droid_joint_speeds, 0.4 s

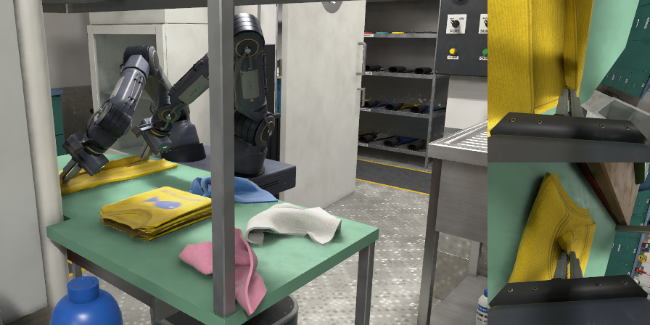R joints -43 68 -12 59 -50 79 24, 588 3 886, 35 -61 -71, 36 -61 71, 5. L joints 9 30 43 131 -7 17 34, 297 -46 883, -2 -64 -77, 0 -77 64, 3. Torso joints 436. Base. Camera 1189 1248 1267, -70 -67 -26, -69 72 0

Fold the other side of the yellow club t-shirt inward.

[0.01, 0.00, 0.00, 0.01, 0.00, -0.01, 0.00, 0.94, -0.02, 0.00, -0.01, 0.00, 0.00, 0.00, 0.01, 1.00, 0.000, 0.000, 0.000, 0.000]
